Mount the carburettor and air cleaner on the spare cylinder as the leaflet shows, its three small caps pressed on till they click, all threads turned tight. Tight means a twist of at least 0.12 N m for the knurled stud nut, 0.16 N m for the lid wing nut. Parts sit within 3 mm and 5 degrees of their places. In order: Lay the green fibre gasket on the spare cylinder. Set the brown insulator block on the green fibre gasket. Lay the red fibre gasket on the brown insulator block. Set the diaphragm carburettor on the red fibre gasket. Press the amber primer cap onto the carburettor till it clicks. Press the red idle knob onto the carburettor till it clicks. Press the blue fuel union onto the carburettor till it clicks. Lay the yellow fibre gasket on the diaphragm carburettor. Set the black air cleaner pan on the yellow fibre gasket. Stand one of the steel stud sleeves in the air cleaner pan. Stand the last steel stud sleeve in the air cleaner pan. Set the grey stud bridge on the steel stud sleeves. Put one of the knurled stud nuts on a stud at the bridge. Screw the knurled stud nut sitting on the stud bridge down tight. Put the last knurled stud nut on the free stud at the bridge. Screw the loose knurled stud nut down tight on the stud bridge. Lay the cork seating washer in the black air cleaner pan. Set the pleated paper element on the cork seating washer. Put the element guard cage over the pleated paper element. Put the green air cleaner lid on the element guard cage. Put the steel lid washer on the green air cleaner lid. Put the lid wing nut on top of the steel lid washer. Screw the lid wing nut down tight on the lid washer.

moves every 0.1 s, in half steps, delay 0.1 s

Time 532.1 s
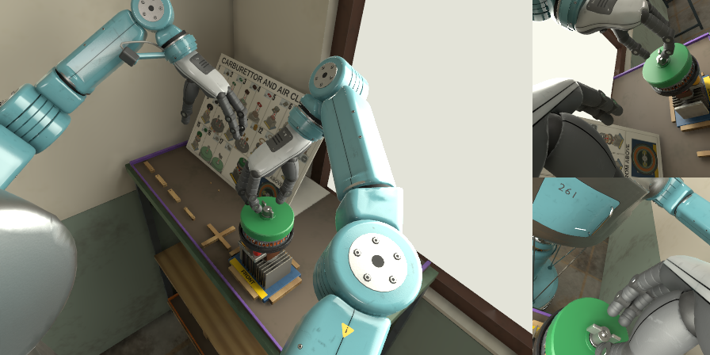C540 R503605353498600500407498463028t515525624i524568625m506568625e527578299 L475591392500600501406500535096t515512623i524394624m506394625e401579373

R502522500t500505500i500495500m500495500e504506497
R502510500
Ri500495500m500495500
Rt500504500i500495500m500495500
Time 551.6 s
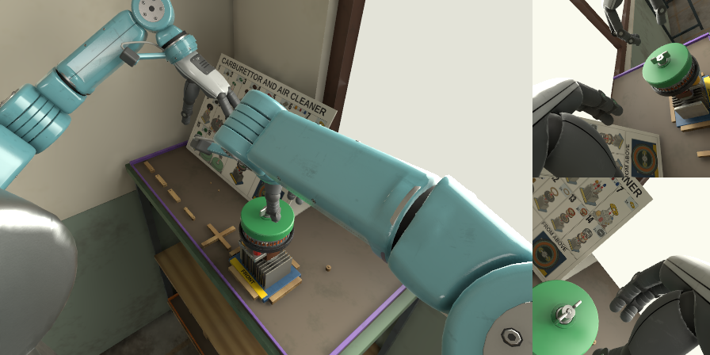C540 R512598343500600500560500580041t515519624i524575625m507575625e538546261 L475591392500600500406500535096t515512623i524394624m506394625e401579373

R573482422500494500500e557554414
R569484424498494500500e544552420
R560484432498492500500e535552430
R544488448498492500500e524542448
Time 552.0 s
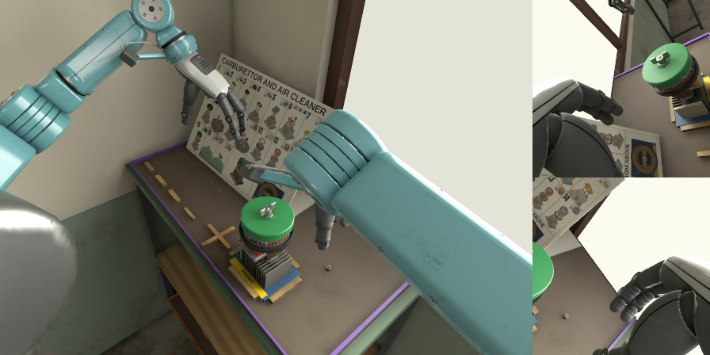C540 R528593326500600501555499584041t515519624i524575625m507575625e550557242 L475591392500600500406500535096t515512623i524394624m506394625e401579373

R533492464
R518496483498498498500
R505498495
hold
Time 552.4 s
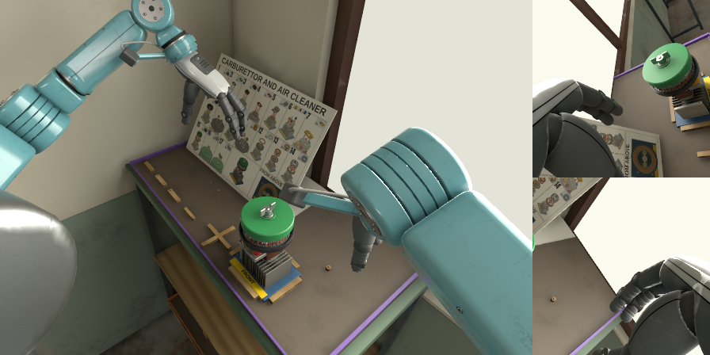C540 R535591318500600500551500586041t515519624i524575625m507575625e554564233 L475591392500600500406500535096t515512623i524394624m506394625e401579373

hold
hold
R500500500
hold
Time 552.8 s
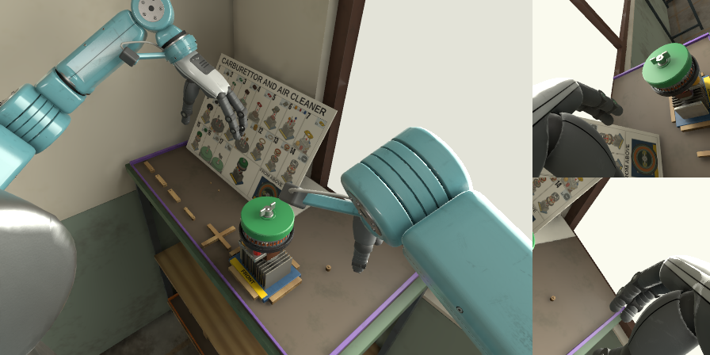C540 R535591318500600500551500586041t515519624i524575625m507575625e554564233 L475591392500600501406500535096t515512623i524394624m506394625e401579373

hold
hold
hold
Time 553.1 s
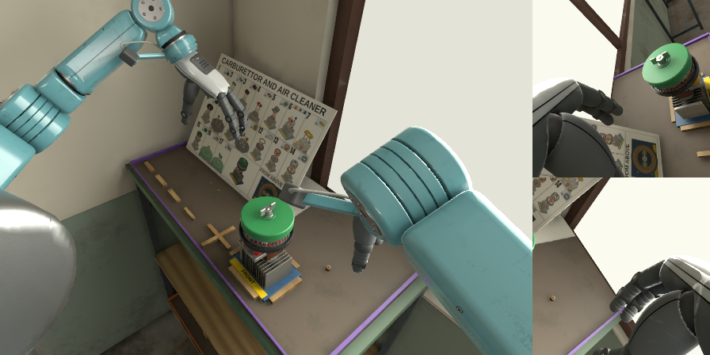C540 R535591318500600500551500586041t515519624i524575625m507575625e554564233 L475591392500600501406500535096t515512623i524394624m506394625e401579373

hold
hold
hold
hold
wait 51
done
